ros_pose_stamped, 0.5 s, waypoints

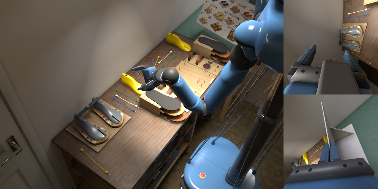R 482 -734 1223, 77 16 -61, -22 -84 -50, 7. L 496 410 1285, 82 0 -57, -55 26 -79, 94. Base. Camera -112 1204 2285, 39 -54 -75, -80 -60 0
right_pose: {position: {x: 0.4825, y: -0.7343, z: 1.2228}, orientation: {x: -0.873, y: 0.211, z: -0.397, w: 0.189}}
right_gripper: {position: 0.0070}
left_pose: {position: {x: 0.4962, y: 0.4098, z: 1.2851}, orientation: {x: -0.541, y: 0.703, z: -0.280, w: 0.367}}
left_gripper: {position: 0.0940}
base: {forward: 0.0000, left: 0.0000, turn_left: 0.000}

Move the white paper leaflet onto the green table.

right_pose: {position: {x: 0.4815, y: -0.7331, z: 1.2245}, orientation: {x: -0.873, y: 0.211, z: -0.397, w: 0.191}}
right_gripper: {position: 0.0043}
left_pose: {position: {x: 0.4953, y: 0.4109, z: 1.2850}, orientation: {x: -0.541, y: 0.703, z: -0.281, w: 0.367}}
base: {forward: 0.0000, left: -0.0900, turn_left: -0.001}
